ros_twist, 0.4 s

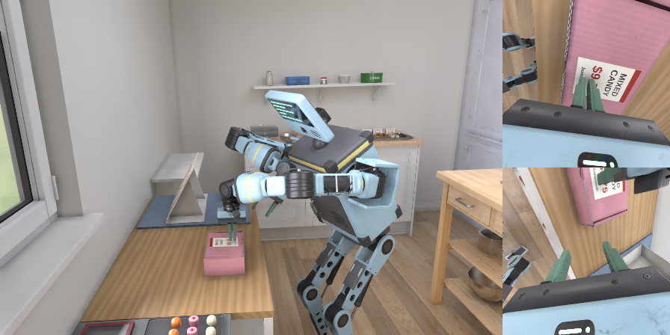R 383 -63 959, 49 -22 -84, 77 -35 54, 60. L 542 -13 894, 1 0 -100, 91 -41 1, 5. Base. Camera 1082 1252 1567, -43 -86 -27, -89 45 -3

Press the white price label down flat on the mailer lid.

right_twist: {linear: {x: 0.000, y: 0.000, z: 0.000}, angular: {x: 0.00, y: 0.00, z: 0.00}}
right_gripper: {position: 0.060}
left_twist: {linear: {x: -0.010, y: 0.004, z: -0.028}, angular: {x: 0.00, y: 0.00, z: 0.00}}
left_gripper: {position: 0.007}
cmd_vel: {linear: {x: 0.000, y: 0.000}, angular: {z: 0.000}}
